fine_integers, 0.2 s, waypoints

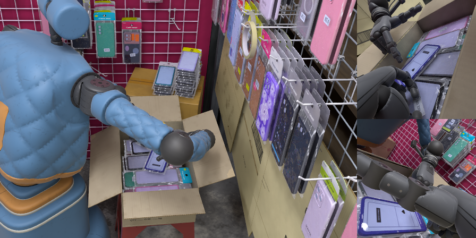R 418 -336 602, 4 28 -96, 10 95 28, 44, tips 125 10 37, 29 101 125, 6 41 65, -13 37 59. L 402 -179 559, 1 -10 -100, -23 97 -10, 10, tips 17 -28 107, 26 -65 109, 6 -44 75, -13 -40 67. Camera -500 -1155 1684, 61 52 -60, 68 -73 6
41799,-33590,60211,1634,30854,4392,4418,12501,988,3669,2852,10058,12452,560,4055,6476,-1300,3735,5907,40229,-17929,55862,3613,-31131,1540,1039,1712,-2763,10716,2561,-6504,10868,560,-4400,7498,-1309,-4010,6654

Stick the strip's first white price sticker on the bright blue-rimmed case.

41807,-33598,60182,1632,30857,4390,4438,12550,1001,3668,2860,10047,12455,560,4057,6466,-1304,3737,5897,40191,-18099,55813,3618,-31162,838,1538,1713,-2392,10724,2620,-6769,10869,560,-4402,7510,-1331,-4018,6594
